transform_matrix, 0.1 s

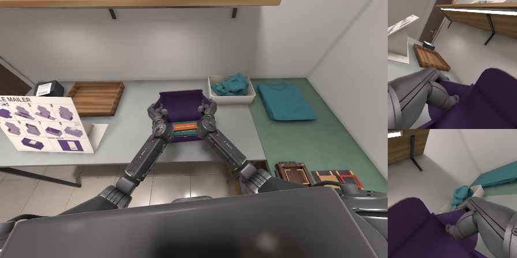R 604 -110 167, 89 37 -26, 38 -92 0, 0, tips 13 33 102, 17 45 104, 3 46 103, -10 46 102, -23 53 92. L 601 123 166, 90 -34 -26, -35 -94 0, 1, tips 13 -33 103, 18 -46 105, 3 -47 104, -10 -47 102, -23 -51 92. Base. Head -6 57. Camera 121 -6 661, 54 -5 -84, -10 -100 0
right matrix: 0.237 0.381 0.894 0.604 0.096 -0.925 0.368 -0.110 0.967 -0.002 -0.256 0.167; gripper: 0.000; thumb: 0.013 0.033 0.102; index: 0.017 0.045 0.104; middle: 0.003 0.046 0.103; ring: -0.010 0.046 0.102; little: -0.023 0.053 0.092
left matrix: 0.245 -0.348 0.905 0.601 -0.092 -0.937 -0.336 0.123 0.965 -0.001 -0.262 0.166; gripper: 0.001; thumb: 0.013 -0.033 0.103; index: 0.018 -0.046 0.105; middle: 0.003 -0.047 0.104; ring: -0.010 -0.047 0.102; little: -0.023 -0.051 0.092
base: 0.000 0.000 0.000
head: -0.098 1.002

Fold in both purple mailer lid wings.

right matrix: 0.229 0.460 0.858 0.604 0.116 -0.888 0.445 -0.117 0.967 -0.002 -0.257 0.166; gripper: 0.003; thumb: 0.013 0.031 0.102; index: 0.017 0.047 0.104; middle: 0.003 0.049 0.103; ring: -0.010 0.048 0.102; little: -0.023 0.056 0.092
left matrix: 0.237 -0.429 0.872 0.600 -0.113 -0.904 -0.413 0.129 0.965 0.000 -0.263 0.166; gripper: 0.000; thumb: 0.013 -0.033 0.102; index: 0.018 -0.047 0.105; ring: -0.010 -0.048 0.102; little: -0.023 -0.052 0.092
